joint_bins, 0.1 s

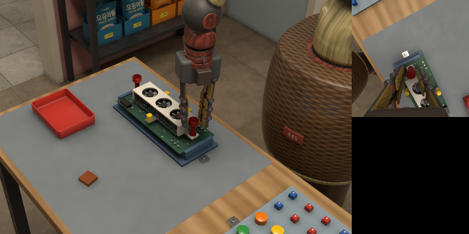R joints 20 3 41 109 0 27 -81, 428 -147 104, 0 0 -100, 87 -49 0, 33. Torso joints 265. Camera 1139 458 885, -56 -52 -64, -70 71 3

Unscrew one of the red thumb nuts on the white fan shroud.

128 128 128 128 128 128 172 63 128
